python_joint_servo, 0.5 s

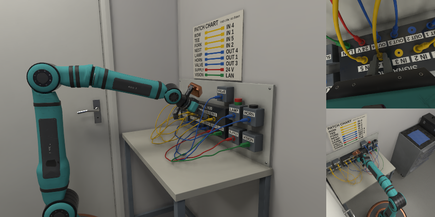R joints 12 -4 110 17 21 -19, 774 -129 153, 81 -7 -58, 9 100 0, 13. Camera 63 -1054 406, 45 88 -18, 89 -46 -3
arm.servo_j([0.210, -0.076, 1.913, 0.288, 0.370, -0.339])
arm.gripper.move(0.013)

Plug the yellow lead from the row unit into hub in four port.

arm.servo_j([0.211, -0.087, 1.911, 0.280, 0.384, -0.329])
arm.gripper.move(0.022)
